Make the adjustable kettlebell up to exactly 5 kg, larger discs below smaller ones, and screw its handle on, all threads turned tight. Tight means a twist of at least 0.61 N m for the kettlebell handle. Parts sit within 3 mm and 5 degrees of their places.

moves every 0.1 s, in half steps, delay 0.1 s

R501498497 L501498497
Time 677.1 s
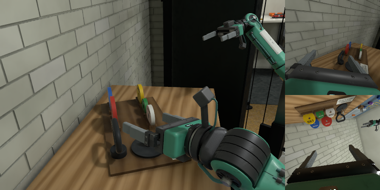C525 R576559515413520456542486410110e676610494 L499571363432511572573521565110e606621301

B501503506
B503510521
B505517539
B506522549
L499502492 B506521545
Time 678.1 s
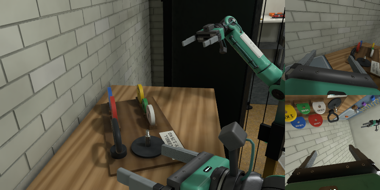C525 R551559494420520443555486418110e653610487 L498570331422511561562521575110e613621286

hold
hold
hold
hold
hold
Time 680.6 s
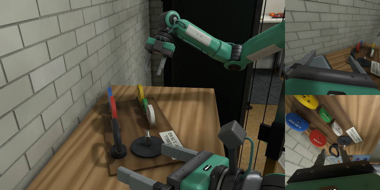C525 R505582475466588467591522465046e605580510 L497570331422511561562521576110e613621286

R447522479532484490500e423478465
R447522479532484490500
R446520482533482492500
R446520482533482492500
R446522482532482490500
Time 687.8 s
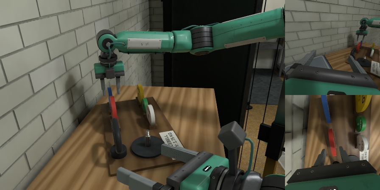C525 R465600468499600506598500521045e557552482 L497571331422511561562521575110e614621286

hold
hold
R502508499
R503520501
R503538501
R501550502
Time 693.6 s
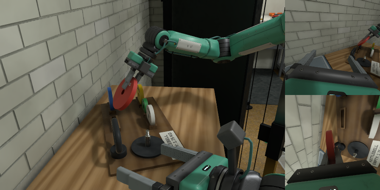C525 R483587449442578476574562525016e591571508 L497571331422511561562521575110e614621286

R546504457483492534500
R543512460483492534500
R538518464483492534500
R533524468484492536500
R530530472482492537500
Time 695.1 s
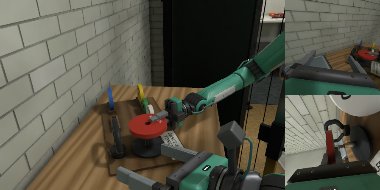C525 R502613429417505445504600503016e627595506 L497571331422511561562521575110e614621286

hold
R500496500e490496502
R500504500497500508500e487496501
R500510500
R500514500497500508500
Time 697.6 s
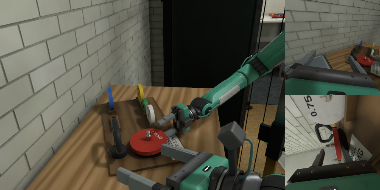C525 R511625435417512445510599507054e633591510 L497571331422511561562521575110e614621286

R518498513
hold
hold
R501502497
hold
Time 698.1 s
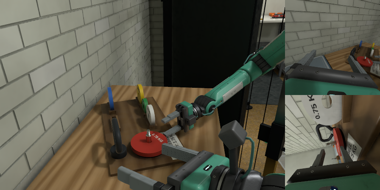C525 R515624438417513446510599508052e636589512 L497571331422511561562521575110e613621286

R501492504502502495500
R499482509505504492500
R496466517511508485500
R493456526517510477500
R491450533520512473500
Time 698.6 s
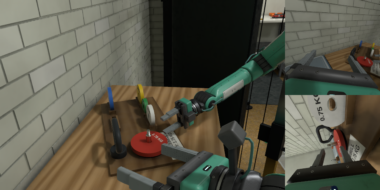C525 R514621440417521449517598511052e639590512 L497571331422511561562521575110e613621286

R490450540520512473494e489494506
R487456545521514471500e474480516
R486464548521514471500
R486470553521514471500
R485478557521512471500
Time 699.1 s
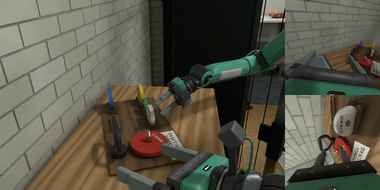C525 R511609451421550465543587525046e636587514 L497571331422511561562521575110e613621286

R483484562521512471500
R482492565521514471500
R481498569520514473500
R480502572520514473500
R479502574521514471500
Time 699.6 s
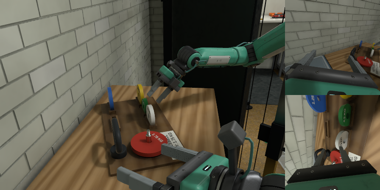C525 R506606468434574485568567532046e624579518 L497571331422511561562521575110e614621286

R481502574521512471500
R481502574521512471500
R481502574521514471500
R481500574522514472500
R483500573522514472500
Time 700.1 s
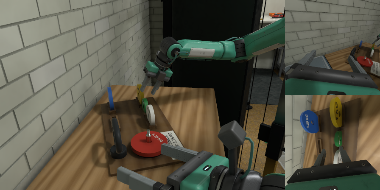C525 R501607488456590507586539532046e610573517 L497571331422511561562521575110e614621286

R483502573521514471500
R482502571521514471500e438486477
R481502569520512473500
R485502561519510476500
R490500547514508482500
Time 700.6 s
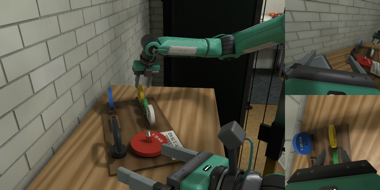C525 R495609509485595529597507525046e592567512 L497571331422511561562521575110e613621286

R494500530511506489500
R499500513
hold
R502498499500500500500
hold
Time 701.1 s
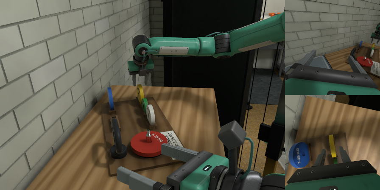C525 R494609515493593535598499522046e589566510 L497571331422511561562521575110e613621286

hold
hold
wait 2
R499500498
hold
hold
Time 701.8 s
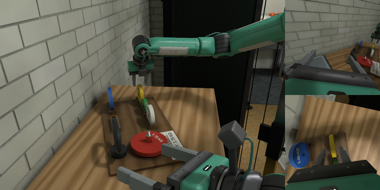C525 R493610515494593535598499522046e589566510 L497571331422511561562521575110e613621286

hold
R503506501
R503518501
R501536504498502501500
R501546504
R501540504
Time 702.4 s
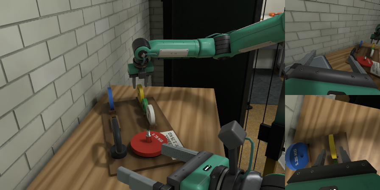C525 R493614516494594535598499521046e589567509 L497571331422511561562521575110e613621286

R501526504
R501510502
hold
hold
R504496499501500502460
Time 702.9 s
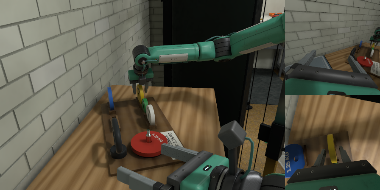C525 R493621517494594534598499521046e589569509 L497571331422511561562521575110e613621286

R502498499501500502460
R502498499500500500460
R501498497500500500474
hold
R501496497
hold
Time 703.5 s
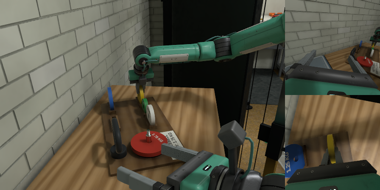C525 R493621517493594535598499521016e589569509 L497571331422511561562521575110e613621286

hold
R501482497
R501464497498500501500
R500434496495498508500e504488511
R499412492493494515500e515484518
R500412477488490524500
R501432463483488528500
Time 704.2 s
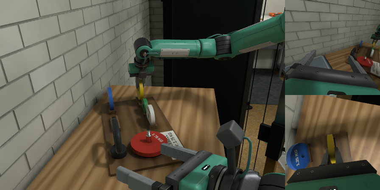C525 R493611516488595530597505523016e592567511 L497571331422511561562521575110e614621286

R504454449482488531500
R506470438482488531500
R510480426482486531500
R512486418482486531500
R512490414480488531500e545534500
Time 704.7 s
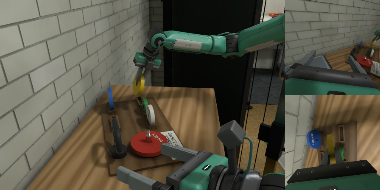C525 R493601503461591512589534530016e604569517 L497571331422511561562521575110e614621286

R513494411480488531500e544536498
R514496409480486531500
R515494411480486531500
R515492411480488531500
R515492411480488531500
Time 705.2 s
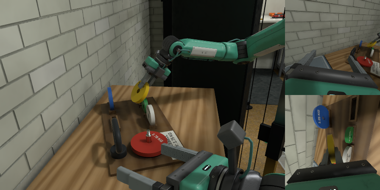C525 R496601480437577490572562531016e616577517 L497571331422511561562521575110e613621286

R515492411481486533500
R516492413479486534500
R518494412478488532500
R517496414480488531500
R516500419480486531500
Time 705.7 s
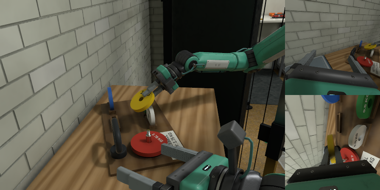C525 R499601457421553470548585524016e626587513 L497571331422511561562521575110e613621286

R516508423481486533500
R514518430481488533500
R514526435478488532500
R513532444479488529500
R514536452483488528500
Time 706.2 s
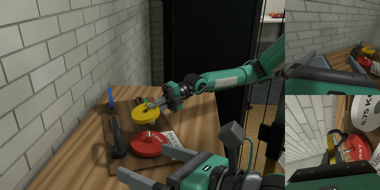C525 R502606438415523453519597512016e632596505 L497571331422511561562521575110e613621286

R511528466487490522500
R507520480490494514500
R503506492
hold
hold
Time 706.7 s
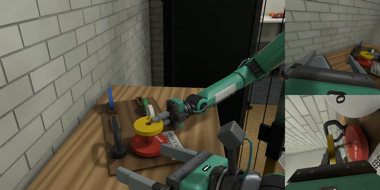C525 R504614430416505445504600503016e628594507 L497571331422511561562521575110e613621286

hold
R500500500498500505500
R500506500496498506500
R500512500
R500514500
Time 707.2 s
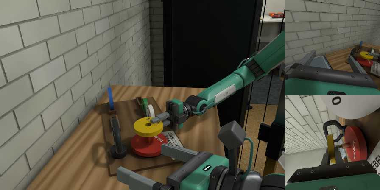C525 R504615430417503445503600502016e627593507 L497571331422511561562521575110e613621286

R503520497
R503518497
R502516499
R502510499
R502506499
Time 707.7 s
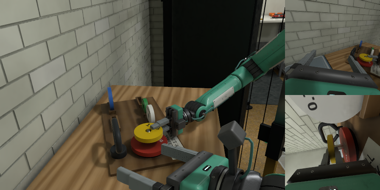C525 R503621430417503445502600502016e625593507 L497571331422511561562521575110e613621286

R504502499499500503510
R502496499500500504509
R502500499500500500500
R502502499506500489500
R507506502514500480500
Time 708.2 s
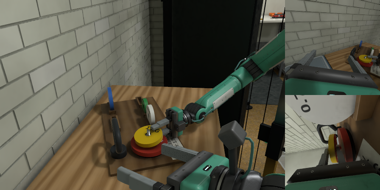C525 R503623430417504445503600503026e625593507 L497571331422511561562521575110e613621286

R519502510511500485500
R530498516
R536496521
R536496523
R534496521
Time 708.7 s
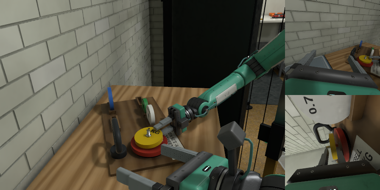C525 R508624433418515445512599509026e629591510 L497571331422511561562521575110e613621286

R530494516
R518494508
hold
hold
hold
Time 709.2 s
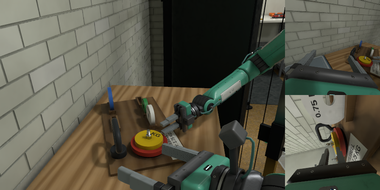C525 R513624437418515445512599509025e634588513 L498571331422511561562521575110e613621286

R501494502503502497500
R500486504505504492500
R497476510510508486500
R496468517516510479500
R494464524518512474500
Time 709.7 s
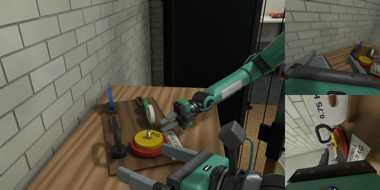C525 R512621438417524450520597513025e639594508 L497571331422511561562521575110e613621286

R492464531519514471521
R491470533521514471500
R491472533521512471500
R490476536519512471500
R490482540519514471500
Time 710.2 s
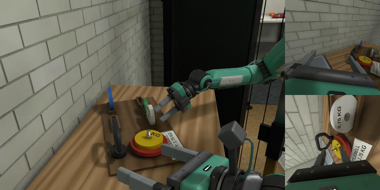C525 R510613445422551464544586525046e636597505 L497571331422511561562521575110e613621286

R490486542519514471500e448488503
R489488543521512471500
R487492545521512471500
R487494550519514471500
R488498554519514471500
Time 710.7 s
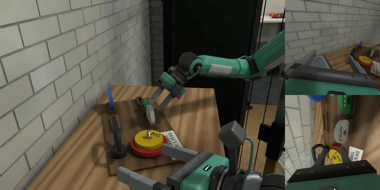C525 R507610457435574484568566531046e622592507 L497571331422511561562521575110e613621286

R488502554521512471500
R486502554521512471500
R486504554520512473500
R488506554520514473500
R488506554521514471500e445484485
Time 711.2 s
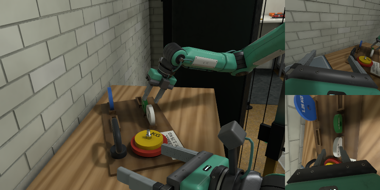C525 R503610472456590505586540532046e608586507 L497571331422511561562521575110e613621286

R488508552521512471500e442482483
R489512549519512471500e445470491
R491514544518512474500e450460498
R492514541517512477500e452458499
R497512531514510482500e463466499
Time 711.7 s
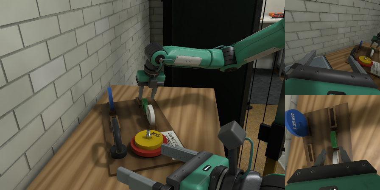C525 R500614485483595525596511525046e594578505 L497571331422511561562521575110e613621286

R499506520508506488500e476478498
R501502508504502494500
hold
hold
hold
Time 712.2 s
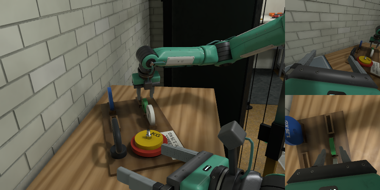C525 R499616490494594532598499521046e589573505 L497571331422511561562521575110e614621286

R501512502e497492503
R501524504e499486509
R502530506e500492504
R501528504498500501500
R502518499
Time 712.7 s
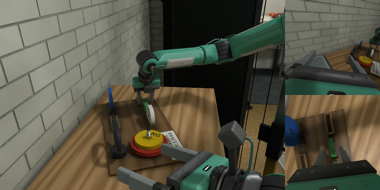C525 R499622491494595532598499521046e589572506 L497571331422511561562521575110e614621286

hold
hold
R502496499500500500460
R502498499500500500460
R502498499500500500460
R502498499500500500474
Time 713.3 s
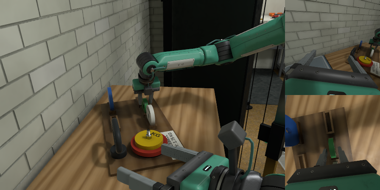C525 R499623491494595532598499521026e589572506 L497571331422511561562521575110e614621286

hold
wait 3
R502482499
R502466499
R499440498497496508500
R500422494491492516500
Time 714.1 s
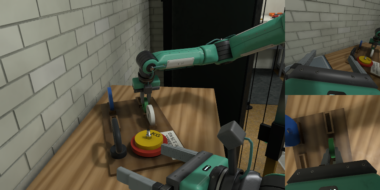C525 R499620491494595531598499521016e589571507 L497571331422511561562521575110e614621286

R498422488485490523500
R497434482483490528500
R498448473482488531500
R502456465482488531500e541510519
R504464455481488529500
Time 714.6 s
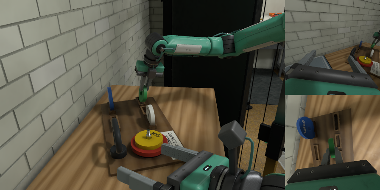C525 R498604487472594517593523528016e597568514 L497571331422511561562521575110e614621286

R506472448479488529500
R506478444480488531500
R510484436482488531500
R512490429482488531500
R513494427480488531500
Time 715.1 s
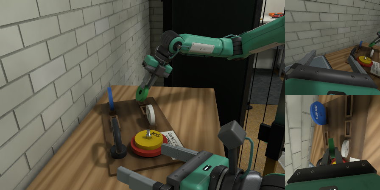C525 R499598474446584496579552531016e608572518 L497571331422511561562521575110e613621286

R512496425480488531500
R513494427480488531500
R513496427480486531500
R514500430480486531500
R514504435480488531500
